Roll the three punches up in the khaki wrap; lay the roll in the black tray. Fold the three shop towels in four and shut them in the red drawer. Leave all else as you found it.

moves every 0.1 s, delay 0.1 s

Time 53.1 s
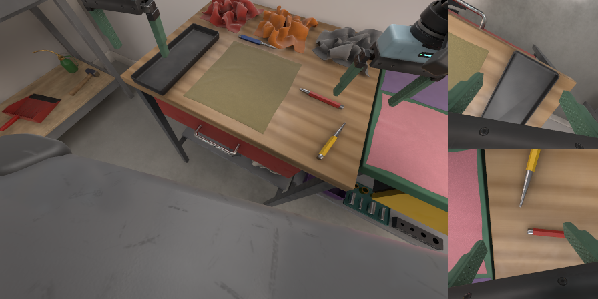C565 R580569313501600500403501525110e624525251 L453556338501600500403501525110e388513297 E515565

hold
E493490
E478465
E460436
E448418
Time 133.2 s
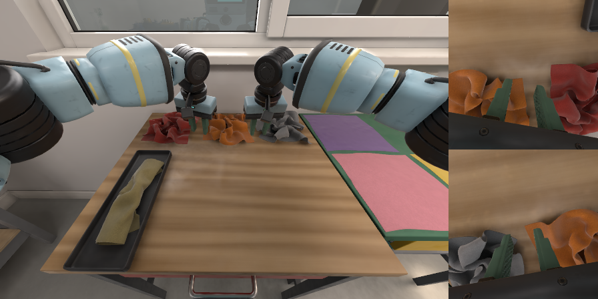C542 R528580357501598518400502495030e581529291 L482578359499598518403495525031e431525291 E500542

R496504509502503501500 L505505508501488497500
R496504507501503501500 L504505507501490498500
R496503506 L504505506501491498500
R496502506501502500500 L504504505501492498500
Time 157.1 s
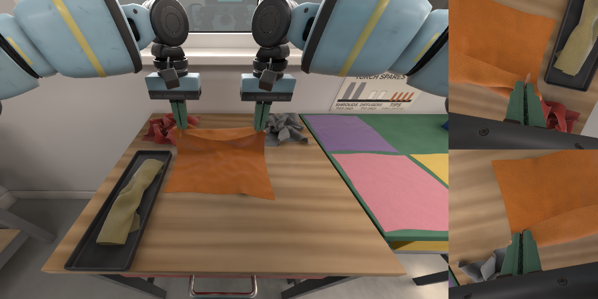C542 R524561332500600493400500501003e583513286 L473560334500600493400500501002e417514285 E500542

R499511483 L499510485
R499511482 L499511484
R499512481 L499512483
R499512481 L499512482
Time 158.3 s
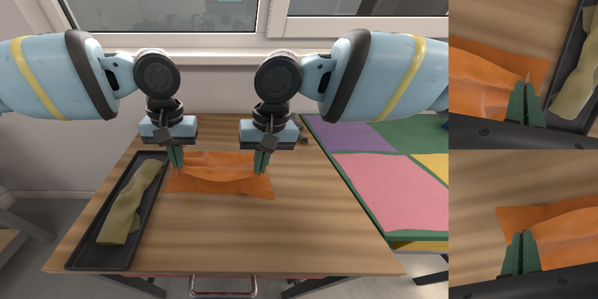C542 R522577310500600493400500500003e594518284 L472576314500600493400500501002e403519282 E500542

R500514487 L499513488
R500512490 L499512491
R500511494500500500500 L500511494501500500500
R500510497501500500500 L500510496
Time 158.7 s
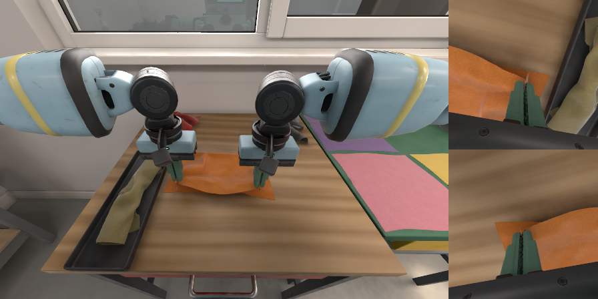C542 R522583305500600494400500500003e595520284 L471582309500600494400500501002e401520281 E500542

R500509498 L500509498501500500500
R500508499501500500500 L500508500
R500507500501500500500 L500507500501500500500
R499506500501500500500 L500506500502500500500
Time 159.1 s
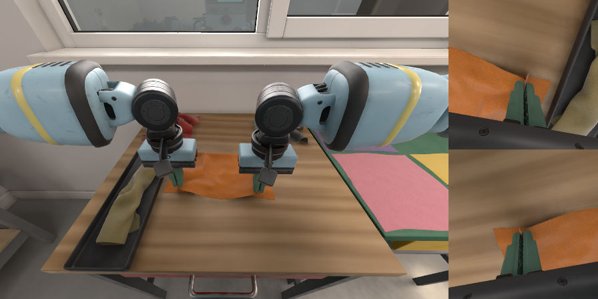C542 R522587304500600496400500500003e595521284 L472585309500600496400500501002e400522281 E500542

R499505501502500500500 L501505501
R498505501 L502505502501500500500
R497505502501500500500 L503505502502500500500
R497504502502500500500 L504504502
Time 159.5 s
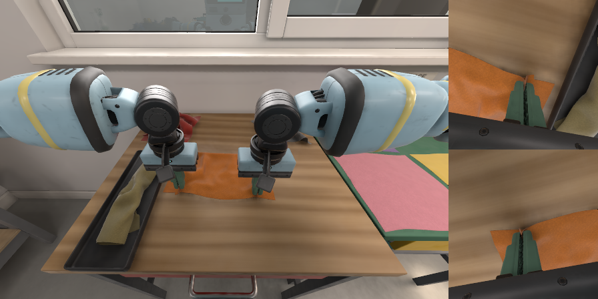C542 R522589305500600498400500500003e595522285 L472588309500600498400500501002e401523282 E500542

R497504502 L504503501501500500500
R497503502 L503503501
R497502502 L502503501501500500500
R498501501501500500500
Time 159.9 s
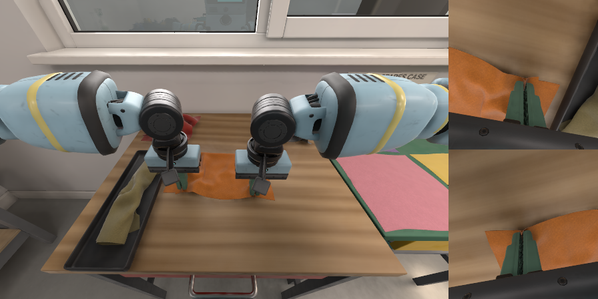C542 R520590306500600499400500500003e593523286 L474589309500600500400500501002e402523283 E500542

hold
hold
hold
R502501500e501498499 L498500501
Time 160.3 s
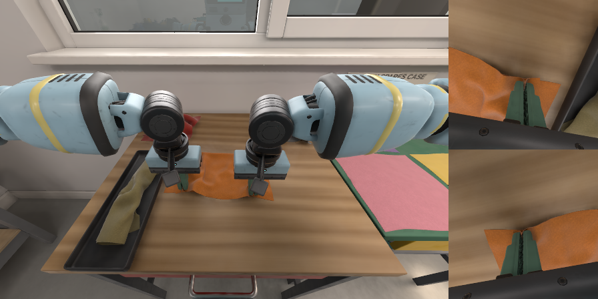C542 R520591306500600500400500500003e593523286 L474589310500600500400500501002e402523283 E500542

R504501499e503497498 L497501501
R504501499 L496501500
R504501500 L496501500
R504501500 L496501500
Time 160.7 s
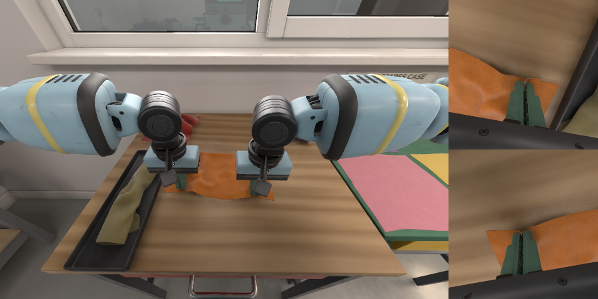C542 R522591305500600500400500500003e595522285 L472590310500600500400500501002e401524282 E500542

R504501500 L496501500
hold
hold
hold
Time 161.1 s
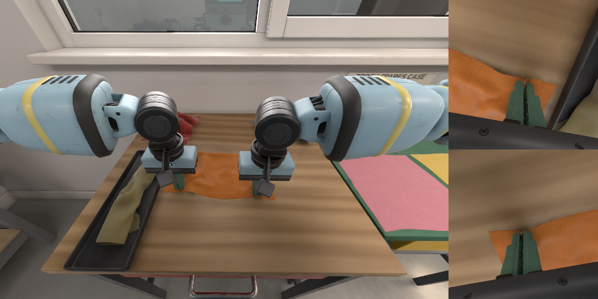C542 R523591305500600500400500500003e596522285 L471590310500600500400500501002e400524282 E500542

R501500499500500500505 L499501501500500500510
R502500499500500500510 L498501501
R503500500 L497500500
R504500500500500500508 L496500500500500500509e497498498
R504500500 L496500500e496496497
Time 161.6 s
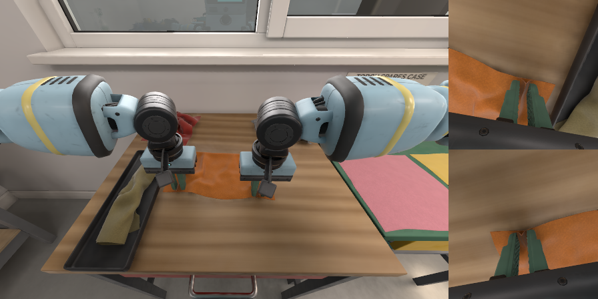C542 R523591305500600500400500500019e597522284 L470590310500600500400500501019e399524281 E500542

R504500499500500500508 L496500500500500500508
R504501499 L496501500
R504500500500500500507 L496500500500500500507
R504501500 L496500499
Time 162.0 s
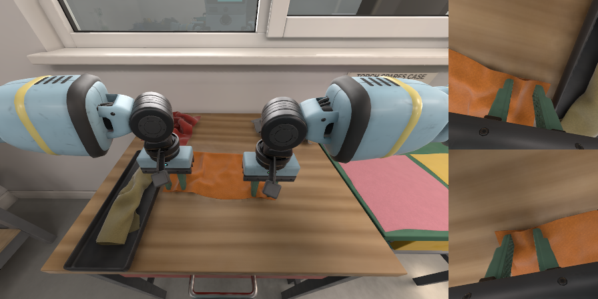C542 R525591305500600500400500500035e598523283 L468590310500600500400500501035e398523280 E500542

R504500499500500500504 L496500500500500500504
R503500499 L497500500
R502500500 L498501500
hold
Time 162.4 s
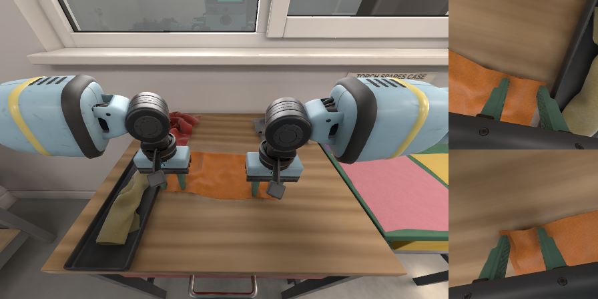C542 R527591305500600500400500500040e600523283 L467590310500600500400500501040e396524280 E500542

hold
hold
R500497500 L500496501
R500493500 L500492501
R500489500 L500489500
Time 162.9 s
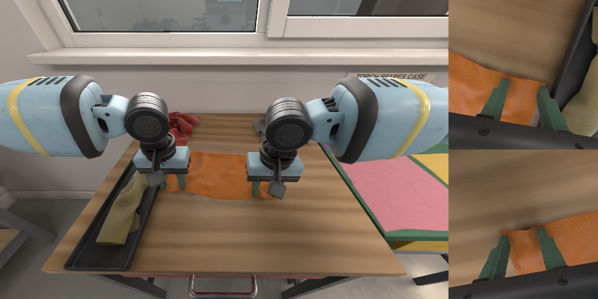C542 R527591305500600500400500500040e600522283 L467589310500600500400500501040e396523279 E500542

R501487501 L500487501
R503483505 L499484503
R507480508 L499481506
R512476513e506488493 L498476510
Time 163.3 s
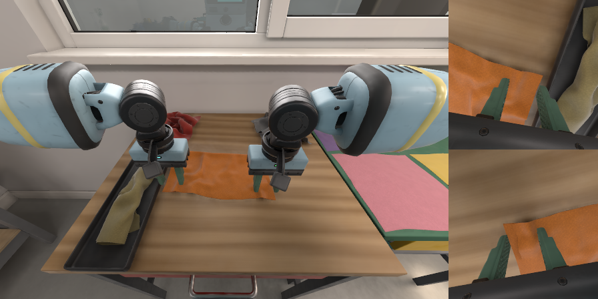C542 R528584306500600500400500500040e601520281 L466583311500600500400500501040e396520279 E500542

R516473516 L497473513
R518472518 L496473514
R518474518 L496474514
R515479516 L497478512e504489498
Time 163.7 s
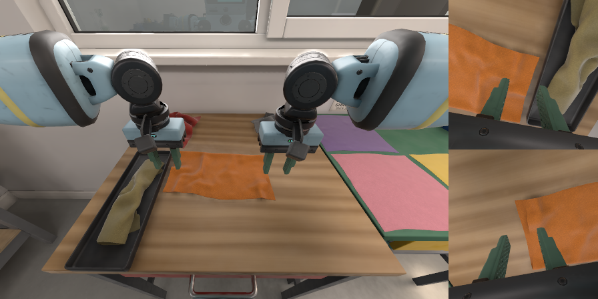C542 R535573313500600500400500500040e604516278 L465572317500600500400500501040e398517278 E500542

R511484512 L498484509
R507491507 L499491505
hold
hold
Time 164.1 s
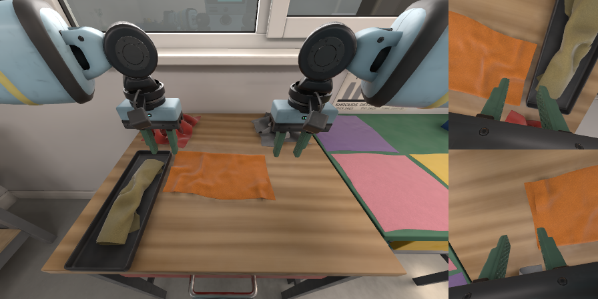C542 R539567318500600500400500500040e605515277 L464566320500600500400500501040e399514278 E500542

hold
B500498500
B502492500
B505484500
B508476500
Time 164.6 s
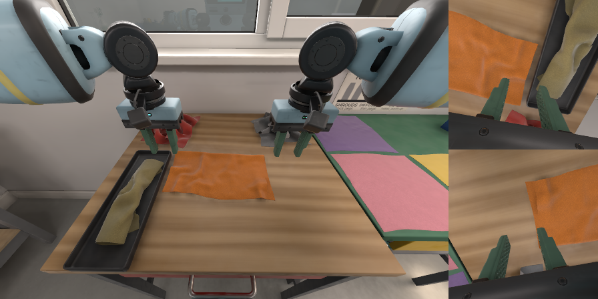C542 R539567318500600500400500500040e607515278 L465566320500600500400500501040e401514279 E500542

B510471501
B510470501
B509471500
B508474500
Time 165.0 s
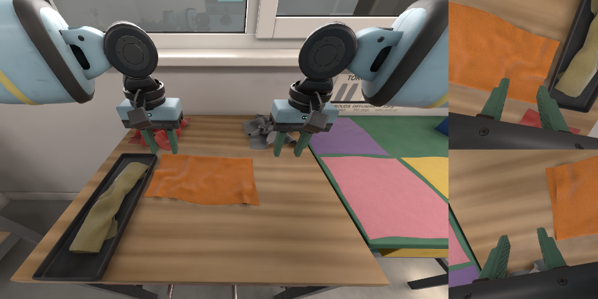C542 R539567318500600500400500500040e606515278 L464566320500600500400500501040e401514278 E500542

B507480500
L499500500 B504488500
R498499500
hold
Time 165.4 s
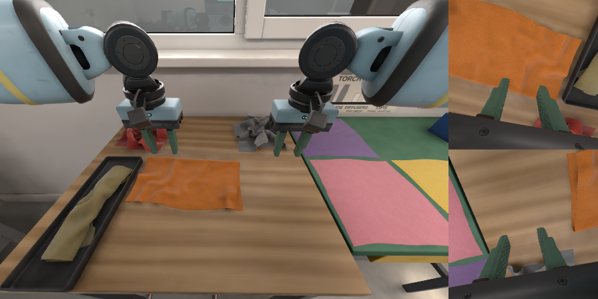C542 R539567318500600500400500500040e604515277 L464566320499600500400499501040e399514278 E500542

B500500500
B501498500
B502496500
B502495500
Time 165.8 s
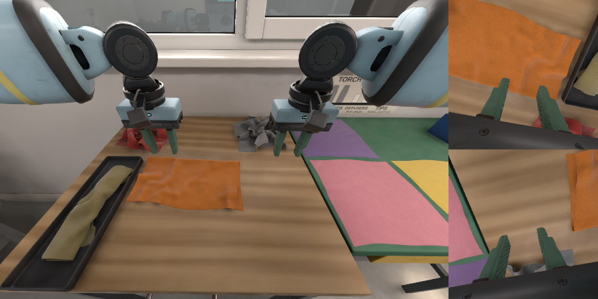C542 R539567318500600500400500500040e605515278 L464566320500600500400500501040e399514278 E500542

B502495500
B502494500
B502493500
B502493501
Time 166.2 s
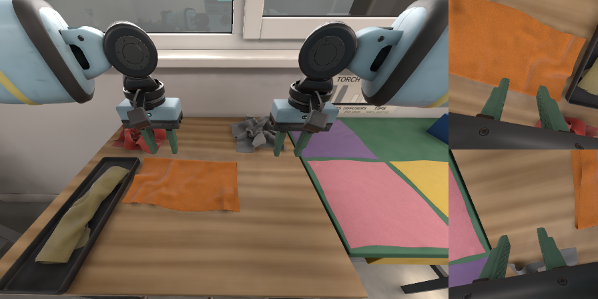C542 R539567318500600500400500500040e605515278 L464566320500600500400500501040e400514278 E500542

B502493500
B502492500
B503491500
B503490500
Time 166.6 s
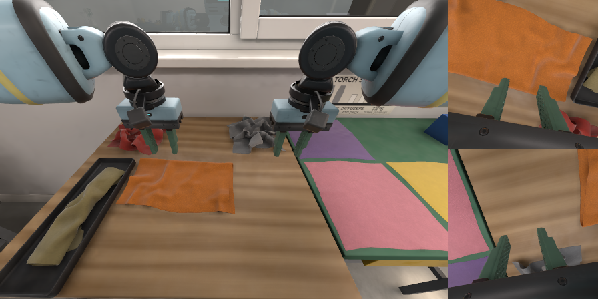C542 R539567318500600500400500500040e605515278 L464566320500600500400500501040e399514278 E500542

B503490500
B503491500
B504490500
B504490500
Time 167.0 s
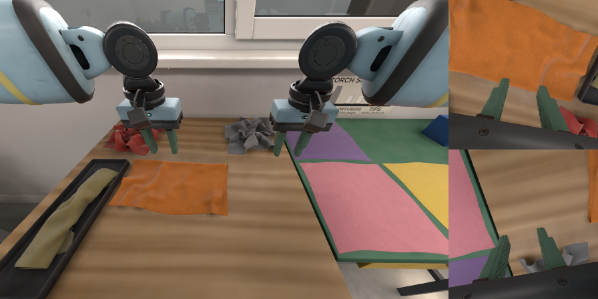C542 R539567318500600500400500500040e605515278 L464566320500600500400500501040e399514278 E500542

B503490501
B503490500
B503490500
B503490500
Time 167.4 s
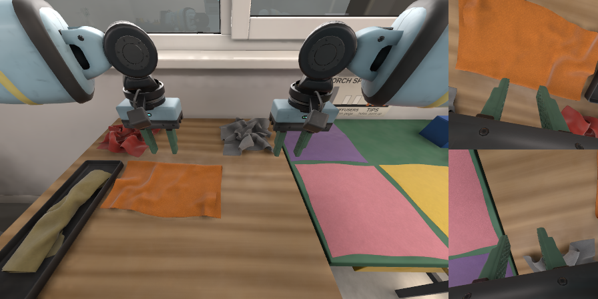C542 R539567318500600500400500500040e605515278 L464566320500600500400500501040e400514278 E500542

B503490500
B503491500
B503491500
B503491500
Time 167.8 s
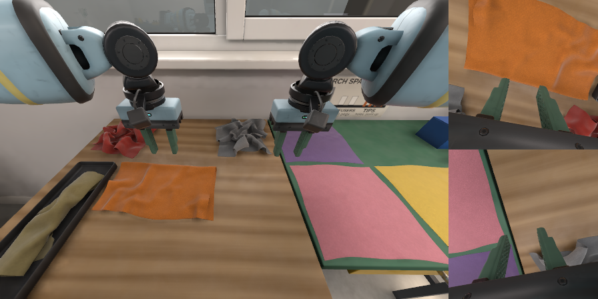C542 R539567318500600500400500500040e605515278 L464566320500600500400500501040e400514278 E500542

B503492500
B502493500
B502494501
B502494501
